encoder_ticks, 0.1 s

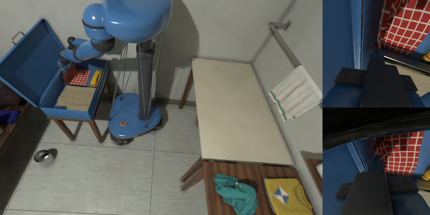R joints 11 16 73 4 -70 80, 599 -301 143, 33 0 -95, -94 3 -33, 3. L joints -37 45 24 -13 -54 -47, 603 -132 147, 32 -1 -95, -95 2 -32, 2. Torso joints 570. Base. Camera -172 939 1215, -7 -58 -81, -99 -2 10
2170,2233,2877,2089,1248,2960,3,1622,2565,2317,1896,1431,1508,2,570,0,0,2048

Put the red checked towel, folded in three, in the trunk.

2171,2209,2898,2088,1258,2958,5,1612,2520,2390,1887,1408,1516,0,570,0,0,2048
